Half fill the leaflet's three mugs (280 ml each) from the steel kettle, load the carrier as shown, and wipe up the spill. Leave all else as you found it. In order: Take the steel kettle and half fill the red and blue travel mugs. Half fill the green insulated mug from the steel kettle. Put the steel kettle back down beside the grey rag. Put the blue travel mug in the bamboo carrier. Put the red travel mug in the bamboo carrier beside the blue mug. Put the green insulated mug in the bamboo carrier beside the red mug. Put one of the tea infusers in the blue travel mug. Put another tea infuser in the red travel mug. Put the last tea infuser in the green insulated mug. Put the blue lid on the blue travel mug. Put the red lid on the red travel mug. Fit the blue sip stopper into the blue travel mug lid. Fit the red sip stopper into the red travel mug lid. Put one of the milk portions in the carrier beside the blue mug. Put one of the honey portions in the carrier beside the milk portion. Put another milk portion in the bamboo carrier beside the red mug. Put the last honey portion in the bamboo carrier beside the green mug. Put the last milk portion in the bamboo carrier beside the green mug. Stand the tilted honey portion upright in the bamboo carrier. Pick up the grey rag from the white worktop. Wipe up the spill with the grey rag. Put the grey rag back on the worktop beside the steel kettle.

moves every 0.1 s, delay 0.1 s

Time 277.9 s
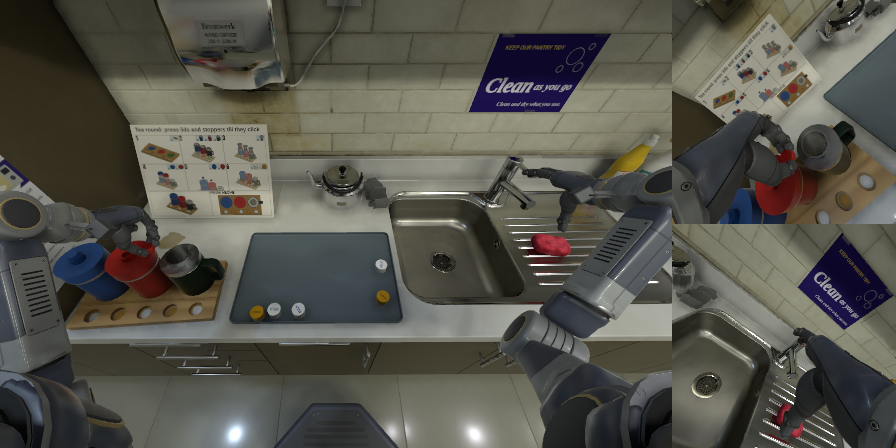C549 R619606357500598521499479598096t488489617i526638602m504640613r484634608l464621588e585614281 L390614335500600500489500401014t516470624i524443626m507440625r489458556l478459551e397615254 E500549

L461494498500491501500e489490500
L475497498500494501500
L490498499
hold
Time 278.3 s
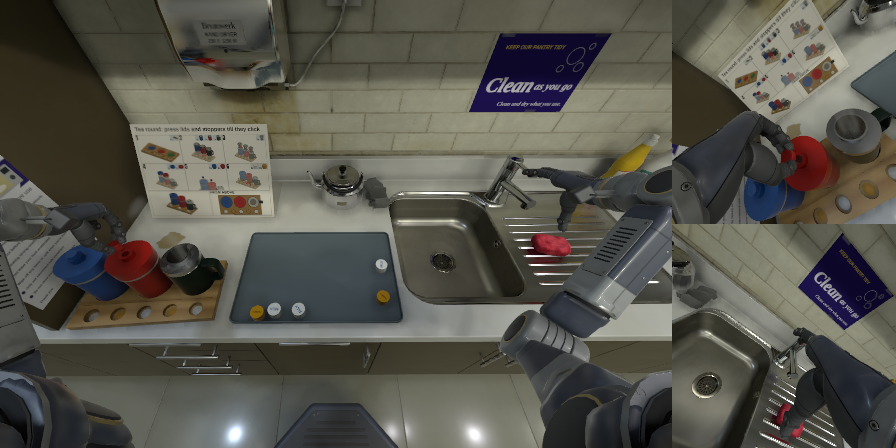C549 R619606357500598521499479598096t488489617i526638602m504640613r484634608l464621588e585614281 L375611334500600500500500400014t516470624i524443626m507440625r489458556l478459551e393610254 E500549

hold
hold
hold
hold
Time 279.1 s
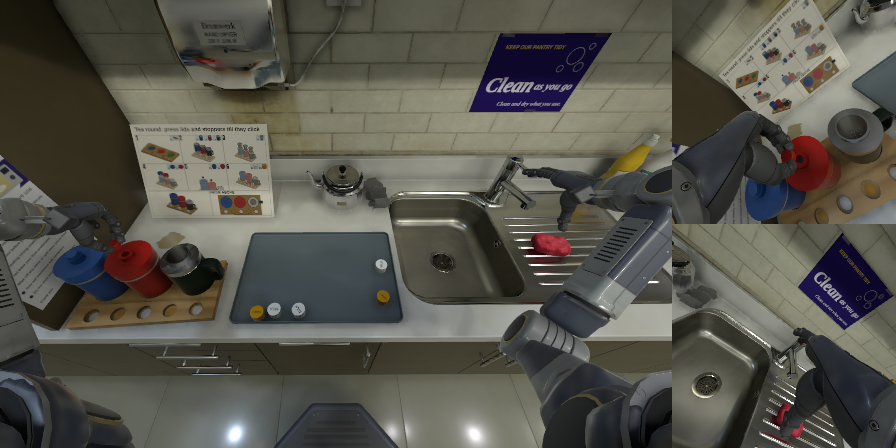C549 R619606357500598521499479598096t488489617i526638602m504640613r484634608l464621588e585614281 L375611334500600500500500400014t516470624i524443626m507440625r489458556l478459551e393610254 E500549

hold
Lt501488497i499505498m499507497l500499500
hold
hold
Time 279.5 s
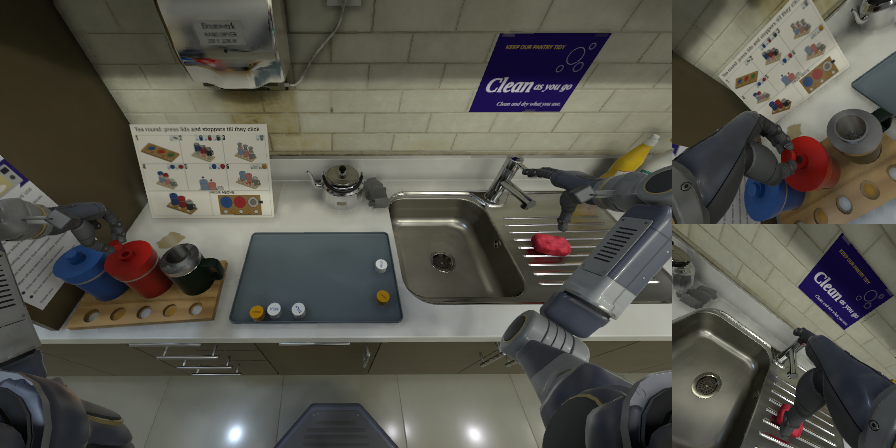C549 R619606357500598521499479598096t488489617i526638602m504640613r484634608l464621588e585614281 L375611334500600500500500400014t516470624i524443626m506440625r489458556l478458551e393610254 E500549

L501499499500499500500
L502501499
L502508499
L501513499
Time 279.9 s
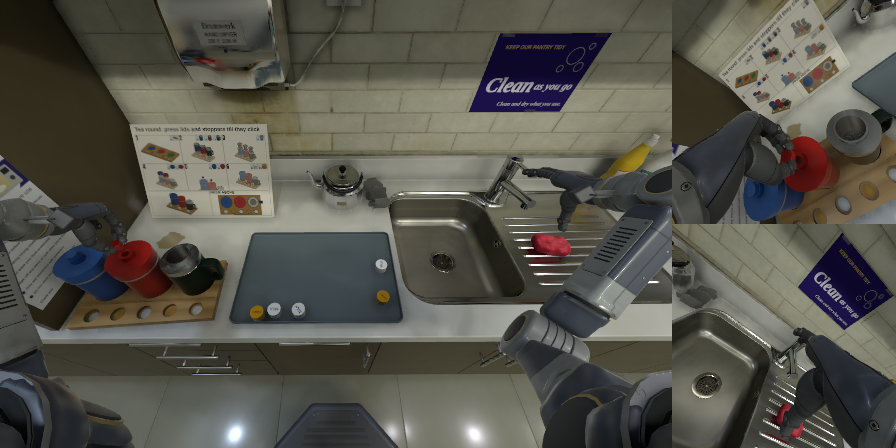C549 R619606357500598521499479598096t488489617i526638602m504640613r484634608l464621588e585614281 L376612334500600500501500400014t516470624i524443626m506440625r489457556l478458551e393611254 E500549

L500512499
L500508499
L500506499
L500505499
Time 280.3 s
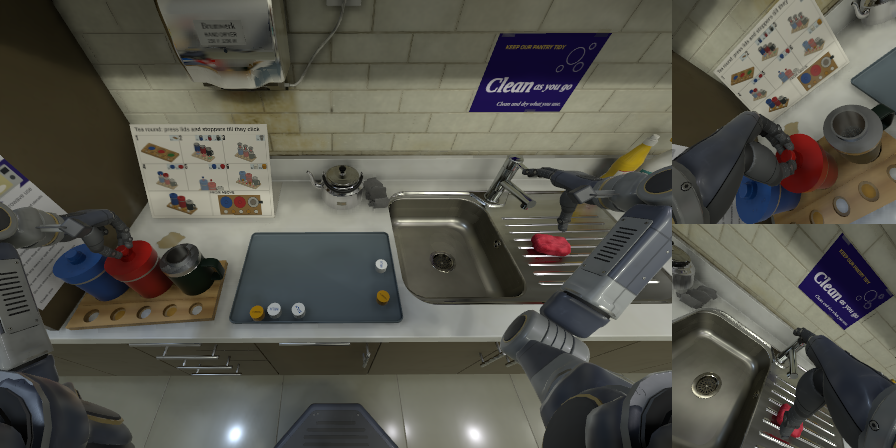C549 R619606357500598521499479598096t488489617i526638602m504640613r484634608l464621588e585614281 L376617334500600500501500400014t516470624i524443626m506440625r489457556l478458551e396613253 E500549

L500503499
hold
hold
hold
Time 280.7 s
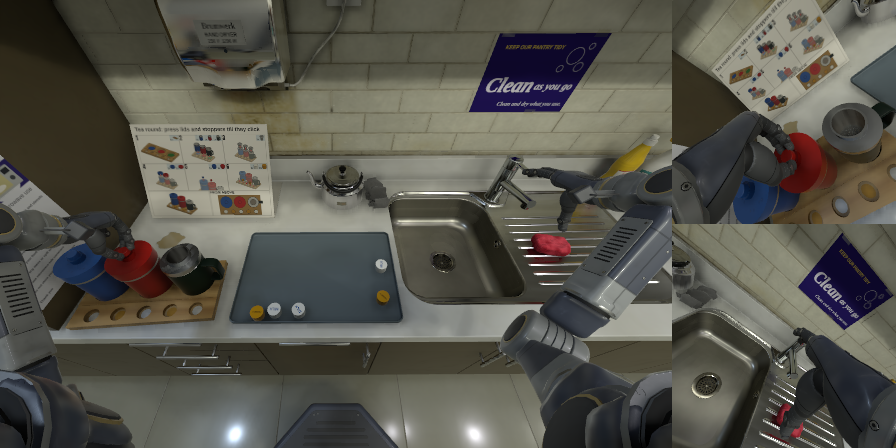C549 R619606357500598521499479598096t488489617i526638602m504640613r484634608l464621588e585614281 L376618334500600500501500400014t516470624i524443626m506440625r489457556l478458551e396614253 E500549

Lt501481494i498509497m500510496r500500501l501501501
L500500499t502471489i497514495m499514493
L500503499t503470487i497514494m499515492
L500506499t503469487i497515494m499516492r500499499
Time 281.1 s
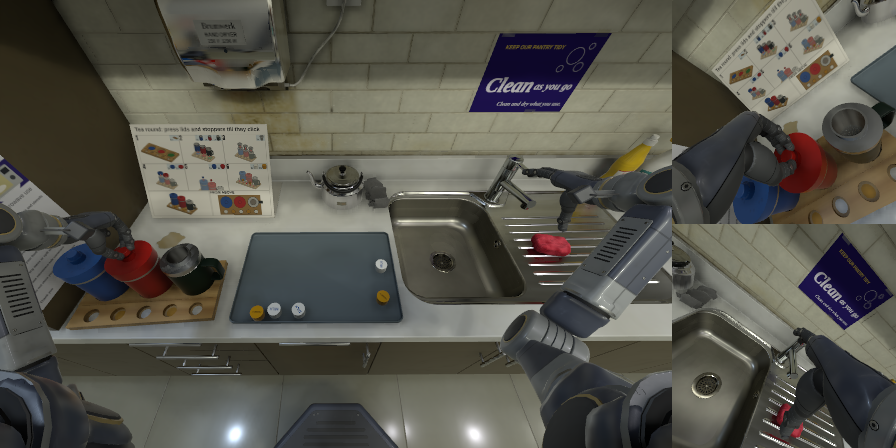C549 R619606357500598521499479598096t488489617i526638602m504640613r484634608l464621588e585614281 L376618334500600500501500400012t516469624i524444626m506441625r489458557l478459552e396614253 E500549

L500509499l500499499
L500511499i496513495
L500511499
Li495514494m499515493
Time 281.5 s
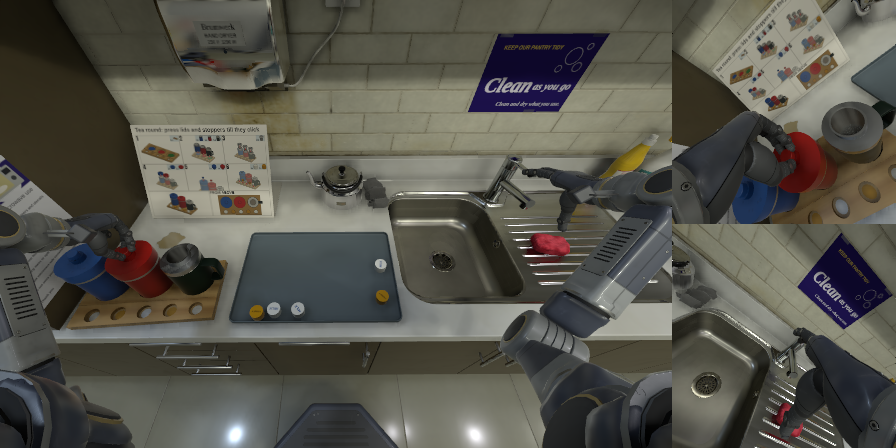C549 R619606358500598521499479598096t488489617i526638602m504640613r484634608l464621588e584614282 L375619335499600501501501400011t516469624i525446625m506440625r490457556l478458551e396615253 E500549

L499507500
L499503500
L499499499
L499497499
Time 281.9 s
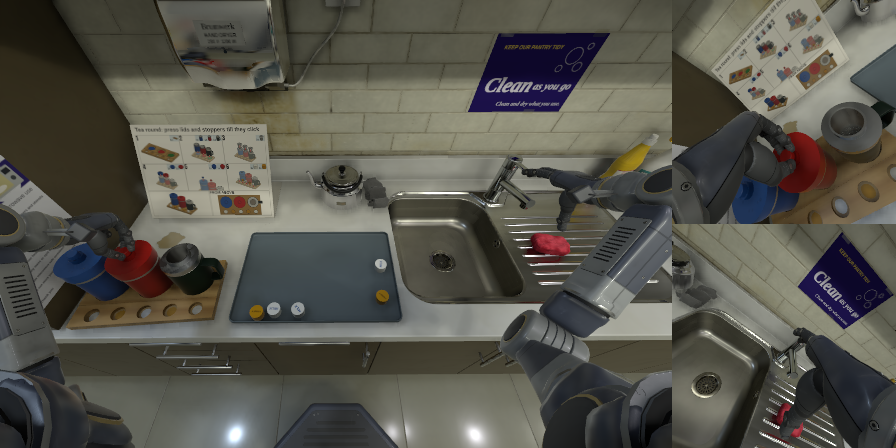C549 R619606358500598521499479598096t488489617i526638602m504640613r484634608l464621588e584614282 L376619335499600500501500400011t515469624i525446625m505440625r490457556l478458551e396615253 E500549

L499497499
L500497499
hold
hold
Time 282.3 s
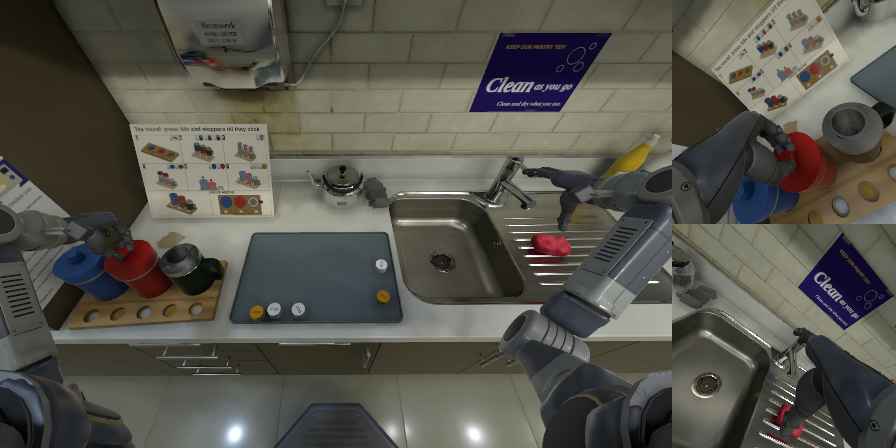C549 R619606357500598521499479598096t488489617i526638602m504640613r484634608l464621588e585614281 L376618334500600500501500400011t515469624i525446625m505440625r490457556l478458551e396614252 E500549

L501499499t502477492i497511496m500512495
L501500499t501492498i499504499m500504499
Lt500501500i500499500m500499500
L500500499t500502500i500498500m500498500
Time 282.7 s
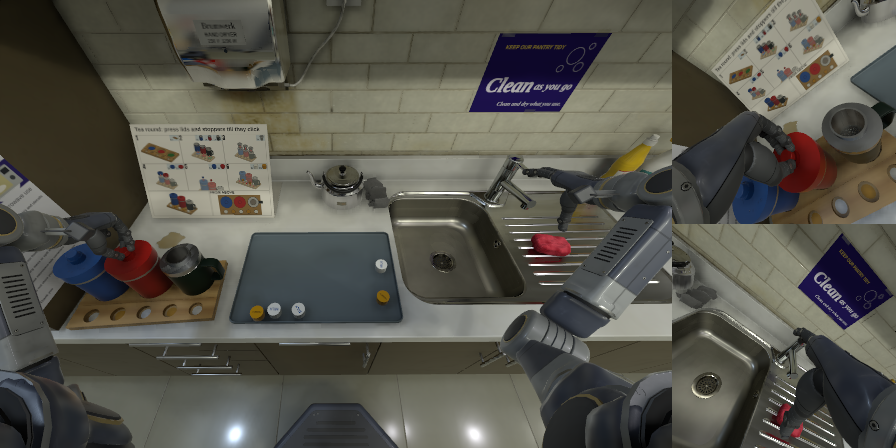C549 R619606357500598521499479598096t488489617i526638602m504640613r484634608l464621588e585614281 L376618334500600500501500400013t515470624i525445626m505440626r490457556l478458551e396614253 E500549

Lt500502500i500496500m500496500
Lt500503500i500496500m500496500
Lt500511500i500482500m501488500r500502503l501502503
L500498499t500517499i500480499m501486499r500501503l501503505
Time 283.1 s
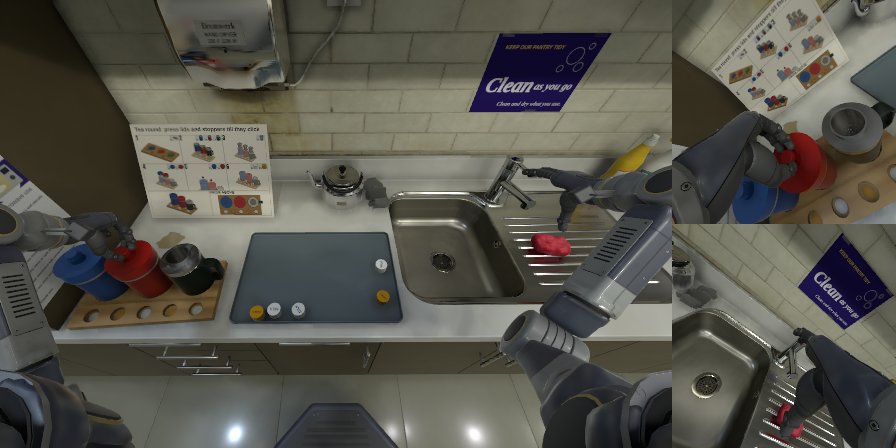C549 R619606357500598521499479598096t488489617i526638602m504640613r484634608l464621588e585614281 L376619334500600500501500400024t515475624i525439626m505434626r490457556l478458551e397614253 E500549

L500491498t500511500i499484500m501489500r500502506l500501503
L500482497t500504500r500501503l500501505
L501478496t500498500r500500502
L501479495i499500500m501499500r500500502l501501504e490489502
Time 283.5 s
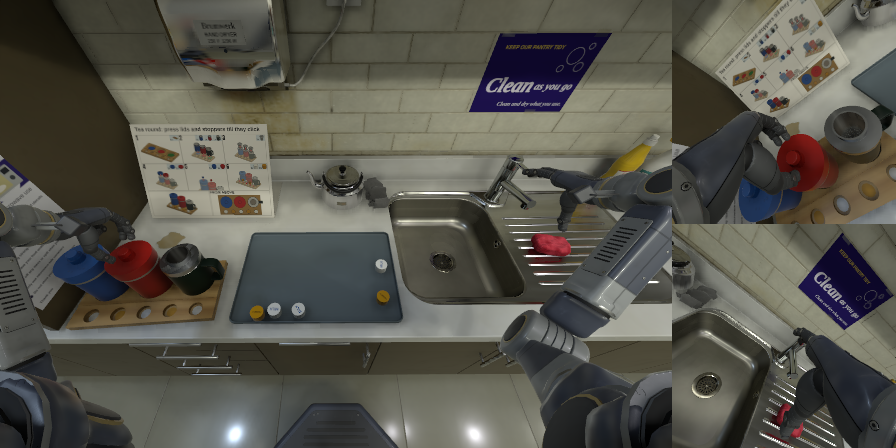C549 R619606357500598521499479598096t488489617i526638602m504640613r484634608l464621588e585614281 L376612334500600500501500400047t515485624i524423626m506423626r490459561l478461557e394612254 E500549

L500487496
Lr500500502
Lr500500502
Lr500500502l500500501
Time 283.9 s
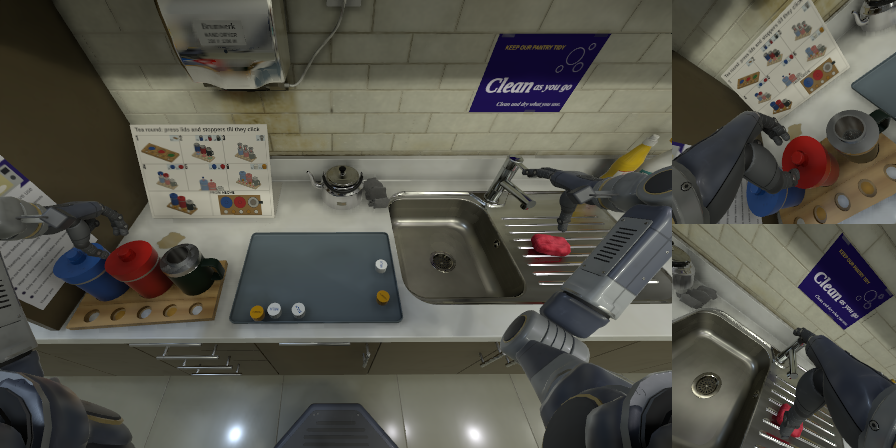C549 R619606357500598521499479598096t488489617i526638602m504640613r484634608l464621588e585614281 L376609333500600500501500400046t515484624i523423626m507422625r490459564l478461559e392610254 E500549

hold
hold
Lr500501501
L500499499e505504507
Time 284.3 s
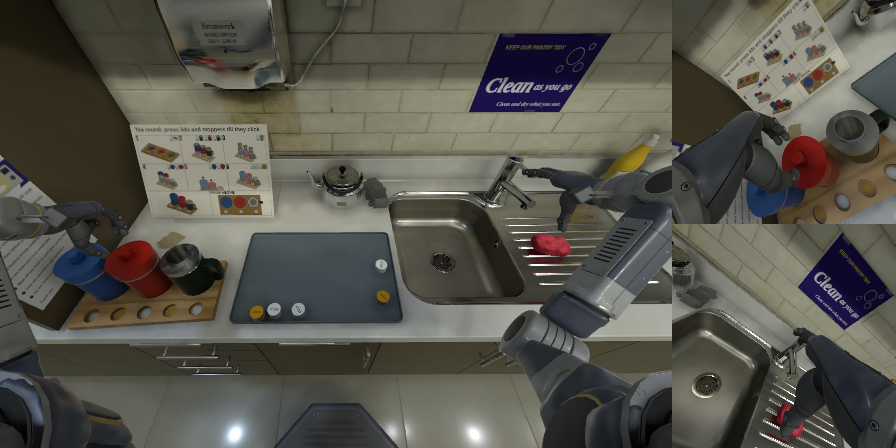C549 R619606357500598521499479598096t488489617i526638602m504640613r484634608l464621588e585614281 L376609333500600500501500400046t515484624i523423626m507422625r490459565l478461560e392610254 E500549

Ll501500500e509506512
L502499499500499500500
L508497497500497499500
L517496494501495498500
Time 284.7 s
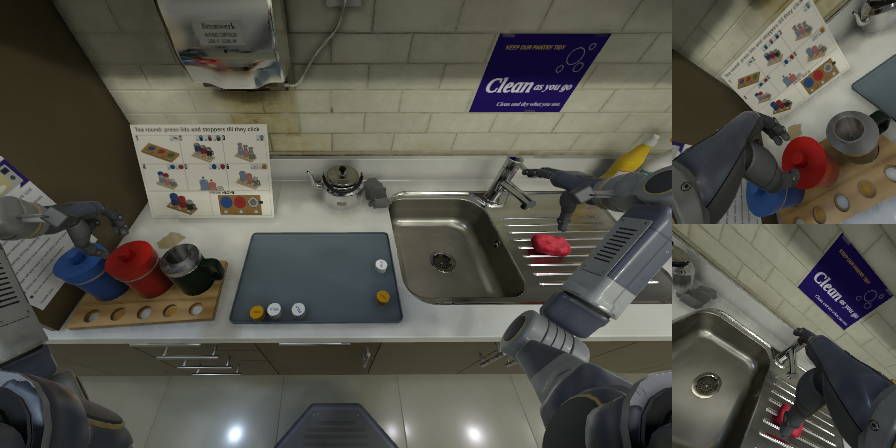C549 R619606357500598521499479598096t488489617i526638602m504640613r484634608l464621588e585614281 L377609333500600500502500400046t515484624i523423626m507422625r490460566l479461560e395612257 E500549

L531501491502491497500
L543509489502487495500
L548513488503486494500
L548515488503486495500
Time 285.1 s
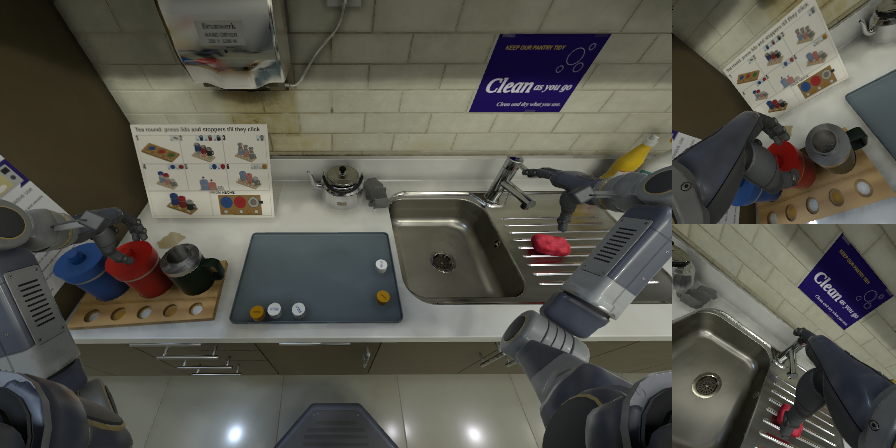C549 R619606357500598521499479598096t488489617i526638602m504640613r484634608l464621588e585614281 L394612329507600504520503402046t515484624i523423626m507422625r490460566l479461560e406621254 E500549

L547516488502486495500
L546516488502486494500
L546516488502486494500
L546516488502487494500
